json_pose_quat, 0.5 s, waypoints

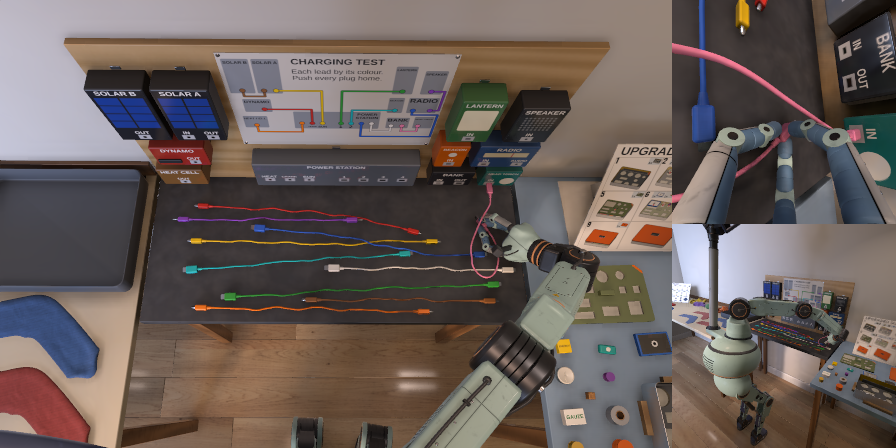R 620 -302 777, 57 58 -58, 82 -41 39, 10, tips 0 -11 145, 11 8 146, -11 8 147. Base. Camera 172 38 1877, 35 3 -94, 10 -100 1
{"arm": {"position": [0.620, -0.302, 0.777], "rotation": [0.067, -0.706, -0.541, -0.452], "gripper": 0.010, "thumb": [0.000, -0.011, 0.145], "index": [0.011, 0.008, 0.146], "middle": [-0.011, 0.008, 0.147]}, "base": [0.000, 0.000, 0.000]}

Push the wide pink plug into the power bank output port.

{"arm": {"position": [0.616, -0.312, 0.781], "rotation": [0.063, -0.708, -0.542, -0.449], "gripper": 0.000, "thumb": [0.000, -0.004, 0.142], "index": [0.001, 0.001, 0.141], "middle": [0.000, 0.001, 0.141]}}
